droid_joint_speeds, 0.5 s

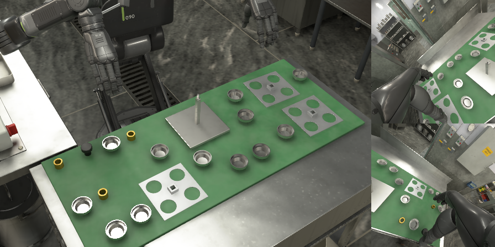R joints 107 51 -67 103 -104 97 -132, 506 -242 283, 0 0 -100, 100 0 0, 96, tips 15 -12 123, 21 106 124, 4 106 125, -13 107 122, -28 104 102. L joints 110 49 -69 103 77 -97 50, 506 226 294, 0 0 -100, -100 0 0, 96, tips 15 12 123, 21 -106 124, 4 -106 125, -13 -107 122, -28 -104 102. Torso joints 245. Base. Camera 1461 -459 1079, -63 30 -72, 42 91 1

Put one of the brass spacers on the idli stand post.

[0.01, 0.00, 0.00, 0.02, 0.00, 0.01, 0.02, 0.00, 0.000, 0.000, 0.000, 0.000, 0.000, 0.000, 0.000, 0.000, 0.000, 0.000, 0.000, 0.000, 0.000, 0.000, 0.000, 0.00, 0.02, 0.01, 0.02, 0.01, 0.00, 0.01, 0.00, 0.000, 0.000, 0.000, 0.000, 0.000, 0.000, 0.000, 0.000, 0.000, 0.000, 0.000, 0.000, 0.000, 0.000, 0.000, 0.000, 0.135, -0.126, 0.257]
